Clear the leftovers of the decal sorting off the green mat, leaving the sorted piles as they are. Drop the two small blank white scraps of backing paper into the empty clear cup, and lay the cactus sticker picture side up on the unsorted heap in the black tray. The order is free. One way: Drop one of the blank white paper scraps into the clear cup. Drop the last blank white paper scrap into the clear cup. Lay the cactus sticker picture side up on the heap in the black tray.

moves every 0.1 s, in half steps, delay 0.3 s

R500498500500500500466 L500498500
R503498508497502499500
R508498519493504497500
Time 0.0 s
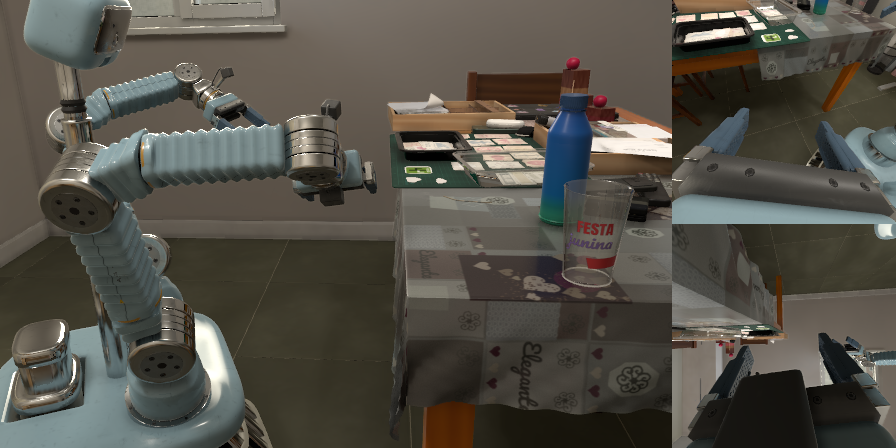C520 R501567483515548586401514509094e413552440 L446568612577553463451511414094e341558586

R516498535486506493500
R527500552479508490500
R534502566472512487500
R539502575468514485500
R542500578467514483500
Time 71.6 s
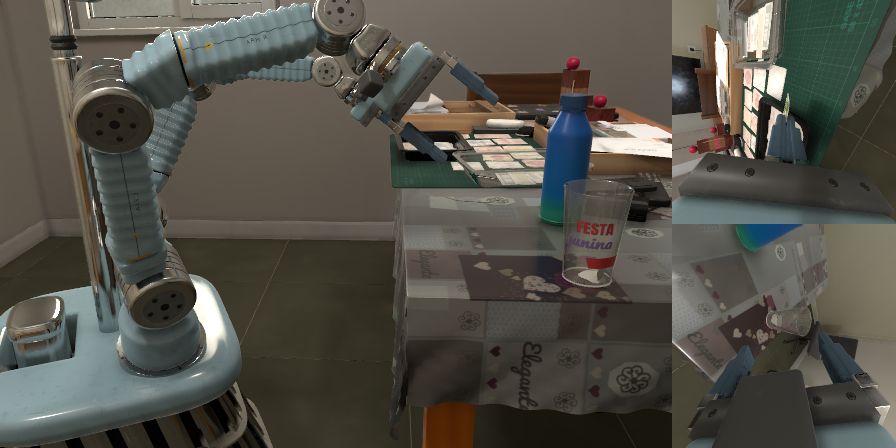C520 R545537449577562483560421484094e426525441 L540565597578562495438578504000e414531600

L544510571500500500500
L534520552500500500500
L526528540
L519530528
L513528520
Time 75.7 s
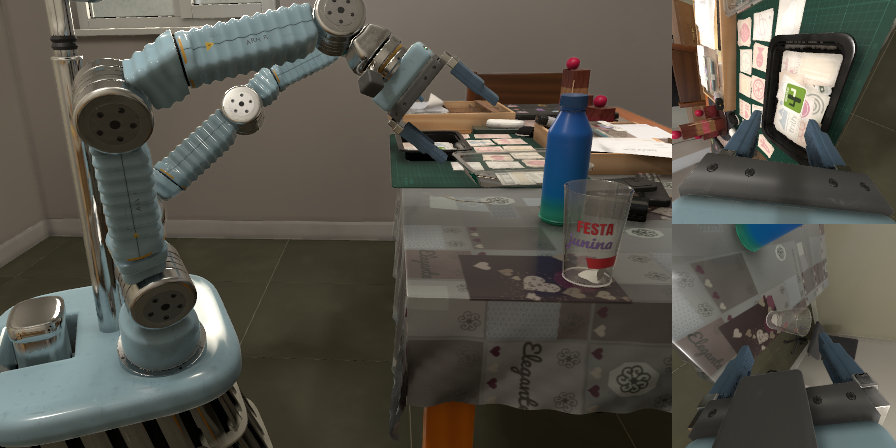C520 R545537449577562483560421484094e426525441 L544555628568573496427568505069e440551603

L484480501
L493490500
hold
hold
hold
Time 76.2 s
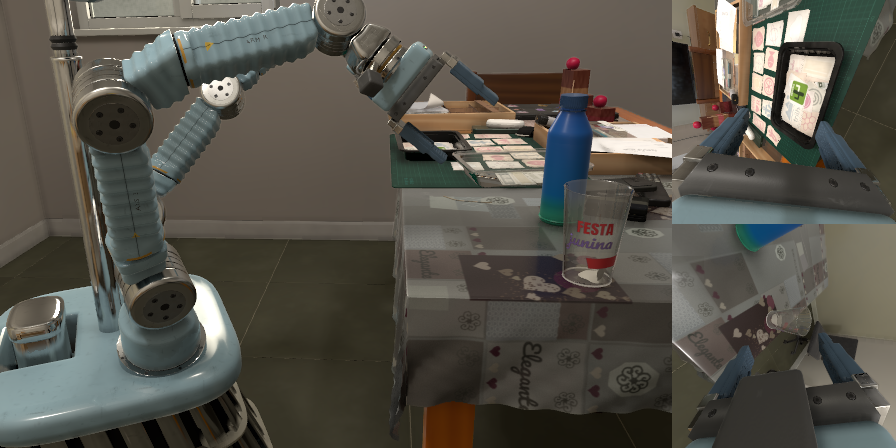C520 R545537449577562483560421484094e426525441 L535544628572569495431572504094e428542605

hold
hold
hold
hold
hold
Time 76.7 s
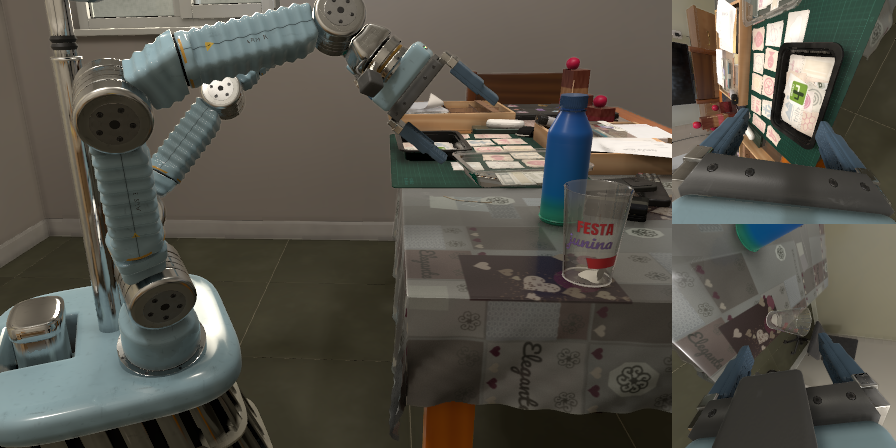C520 R545537449577562483560421484094e426525441 L536544628572570495431572504094e429542605

hold
hold
hold
hold
hold
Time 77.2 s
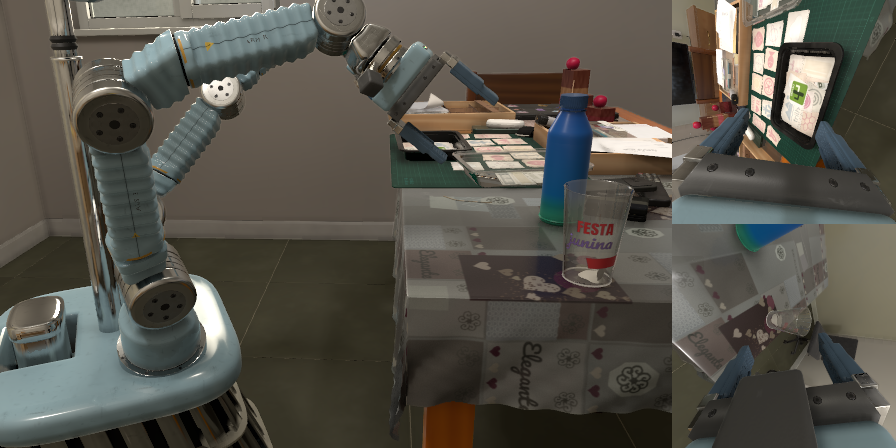C520 R545537449577562483560421484094e426525441 L536544628572570495431572504094e429542605

done
